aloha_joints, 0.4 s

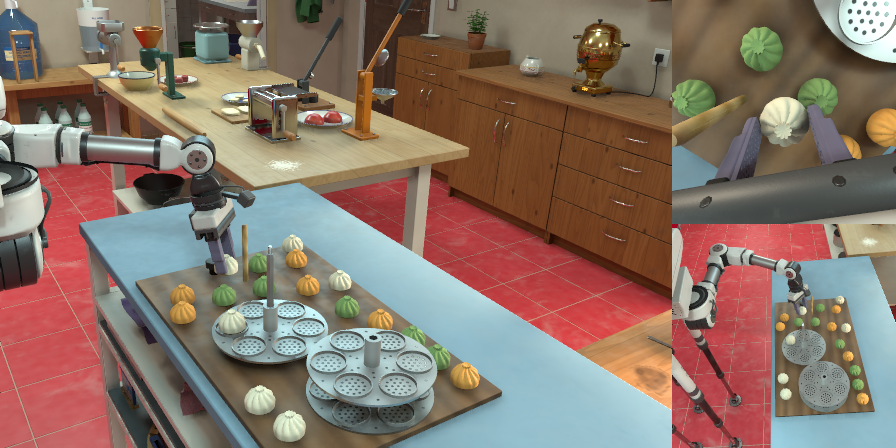R joints -82 96 93 114 81 73 17, 679 160 81, 14 -16 -98, -74 -68 1, 47. Torso joints 658. Base. Camera 68 -922 706, 58 71 -40, 78 -62 4
[-1.439, 1.682, 1.616, 1.985, 1.415, 1.279, 0.302, 0.43, 0.658, 0.000, 0.000, 0.000]

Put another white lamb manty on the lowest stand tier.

[-1.308, 1.771, 1.598, 2.180, 1.470, 1.231, -0.283, 0.40, 0.658, 0.000, 0.000, 0.000]
